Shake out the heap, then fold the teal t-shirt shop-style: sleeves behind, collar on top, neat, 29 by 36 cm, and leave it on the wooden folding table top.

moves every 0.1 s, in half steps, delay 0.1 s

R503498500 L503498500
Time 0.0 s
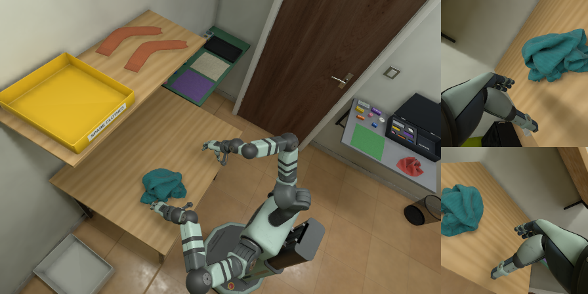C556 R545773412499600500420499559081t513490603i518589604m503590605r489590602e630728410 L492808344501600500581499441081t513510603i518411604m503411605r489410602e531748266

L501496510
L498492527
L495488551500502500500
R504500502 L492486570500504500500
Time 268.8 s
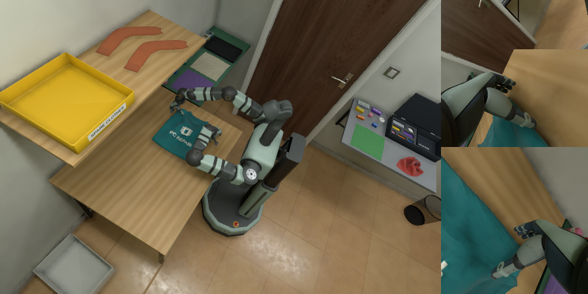C556 R496840526532593482419537546081t512490603i518589604m503590605r489590602e570763509 L562845485495600505428500430078t512506605i518415605m503415605r489415603e525776405

Re495504483
Re494508484
R504488499500500503500 L503488497500498500500t501504499i500496499m500496500r500496500
R507468502501500504500 L503470494499496499500i500495499m500495500r500495500
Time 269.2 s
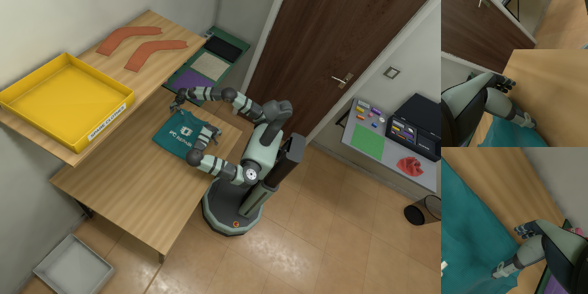C556 R496840526532593482419537546081t512490603i518589604m503590605r489590602e569762505 L562845485495600505428500430078t512506605i518415605m503415605r489415603e525776405

R510452502504500507500 L505458493497492497500
R510446499505500509500 L505452493497492497500e503480489
R522452506505502509500e520460484 L498454483499488499500e499484476
R546462520505504509500e529448484 L486458467500478497500t500501500
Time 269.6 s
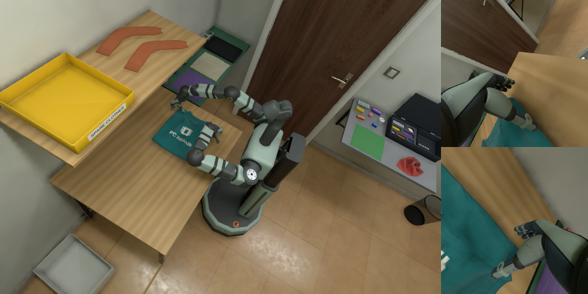C556 R498830526527595485417531547081t512490603i518589604m503590605r489590602e573752501 L563836484496600504432500427081t513510603i518412605m503411606r489410603e525771402

R564468531505506509500e539442489 L476460454502470496500
R570468534505508512500e543444490 L475460450502468496500
R570468534507508510500e544450492 L475460450502468496500
R571468535507506510500e543454493 L475462450500468494500
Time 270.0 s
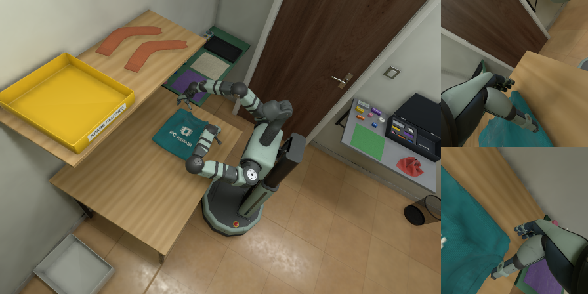C556 R508824532520597487418524551081t512490603i518589604m503590605r489590602e580742499 L558829476498600504447502415081t513511603i518412605m503411606r489410603e525769390

R568470535507506510500 L474462451500470494500
R568468535505508509500 L474462451500468494500
R572474534507508507500 L472468449502468496500
R581486534505510506500 L467478446503468497500
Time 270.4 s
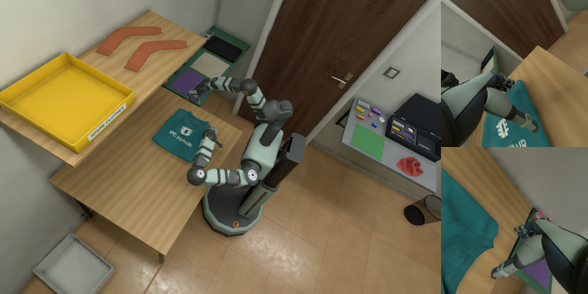C556 R524817540512599491419515557081t512490603i518589604m503590605r489590602e593730497 L552820464501600505471505404081t513511603i518412605m503411606r489410603e529766371

R587494532504512504500 L461484443503468500500
R588496530504512504500 L460488442503468500500
R588496530504512504500e533482491 L460488442503468500500
R588494533503510503500e530484494 L460488442503466500500
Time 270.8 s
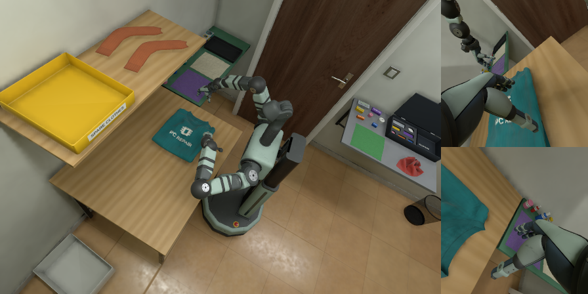C556 R540816546508600494423510563081t512490603i518589604m503590605r489590602e600726496 L545817453501600507492507401081t513511603i518412605m503411606r489410603e534768358

R588494533503512503500e534484501 L460486445503466500500
R587496532504512504500 L460486445503468500500
R587498532504512504500 L458490443501468501500
R582500527503512503500e524492499 L458496446501470501500
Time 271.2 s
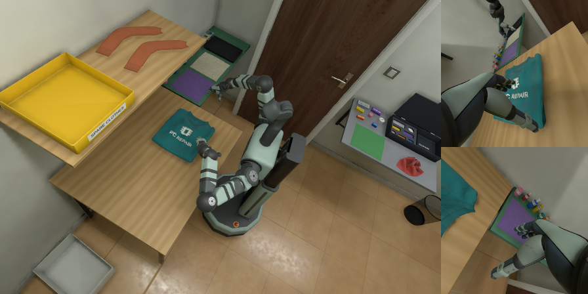C556 R558815553504600496429506570081t512490603i518589604m503590605r489590602e608722496 L535815441499600510516510402081t513511603i518412605m503411606r489410603e541771345

R581502526503512500500e503498489 L455498446501470501500
R578502523503512500500e492502486 L454498445501468501500
R577502521503512503500e488502492 L454498445503468503500
R578502523503512503500e489504500 L455500446503470503500
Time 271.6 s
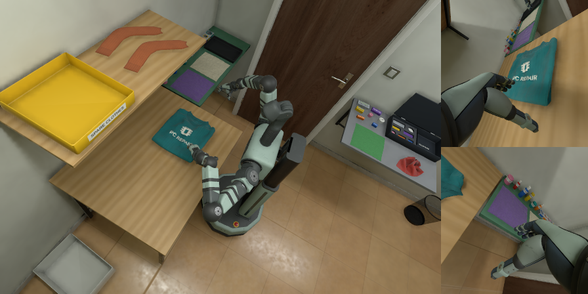C556 R575816559502600498435503576081t512490603i518589604m503590605r489590602e611721494 L526814429496599511538511408081t513511603i518412605m503411606r489410603e548775337

R580502524503512503500e488504508 L455500446501470501500
R580502524501512501500e490506515 L455498446501468501500
R562502519503508500500e492504515 L466498461501476501500
R532502508e495504510 L485498481
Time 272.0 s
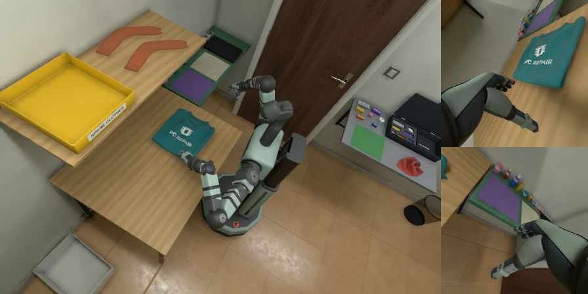C556 R591816564500600499442500581081t512490603i518589604m503590605r489590602e609721496 L516814418492599511558513419081t513511603i518412605m503411606r489410603e554780331

R508500503500502500500
L501498501
hold
hold
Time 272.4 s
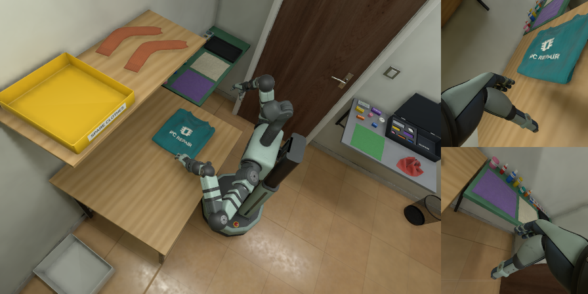C556 R595817565500600500444500583081t512490603i518589604m503590605r489590602e609722497 L513814415492599511561514422081t513511603i518412605m503411606r489410603e555780330

hold
hold
hold
hold
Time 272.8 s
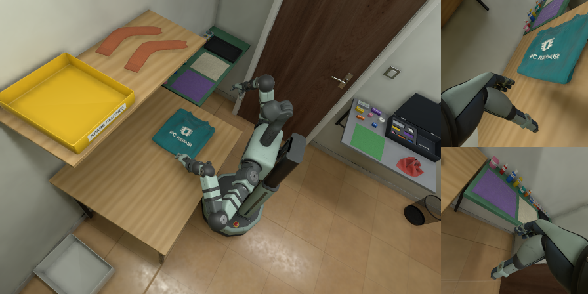C556 R595817565500600500444500583081t512490603i518589604m503590605r489590602e609722497 L513814415491599511561514422081t513511603i518412605m503411606r489410603e555780330

hold
hold
hold
hold
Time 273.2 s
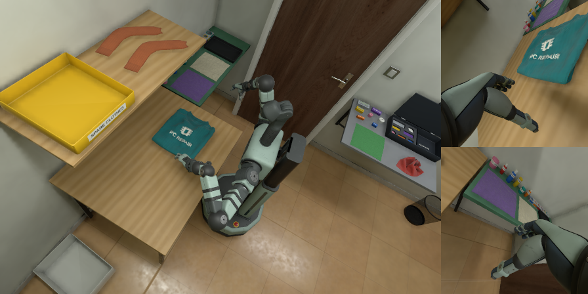C556 R595817565500600500444500583081t512490603i518589604m503590605r489590602e609722497 L513814415491599511561514422081t513511603i518412605m503411606r489410603e555780330

done
